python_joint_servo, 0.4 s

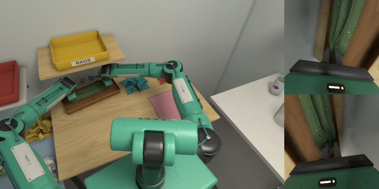R joints 93 25 -105 73 70 -59 -33, 818 -149 44, 52 -1 -85, 85 0 52, 15. L joints 98 15 -113 68 77 -56 -29, 819 79 44, 51 0 -86, -86 0 -51, 15. Torso joints 621. Base. Camera -78 112 921, 57 -36 -74, -53 -85 1
right.servo_j([1.630, 0.428, -1.828, 1.266, 1.222, -1.023, -0.572])
right.gripper.move(0.015)
left.servo_j([1.704, 0.262, -1.973, 1.185, 1.342, -0.974, -0.499])
left.gripper.move(0.015)
torso.move(0.621)
base.move(0.000, 0.000, 0.000)

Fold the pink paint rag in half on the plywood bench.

right.servo_j([1.657, 0.476, -1.833, 1.383, 1.120, -1.014, -0.461])
left.servo_j([1.747, 0.301, -1.996, 1.315, 1.216, -0.960, -0.342])
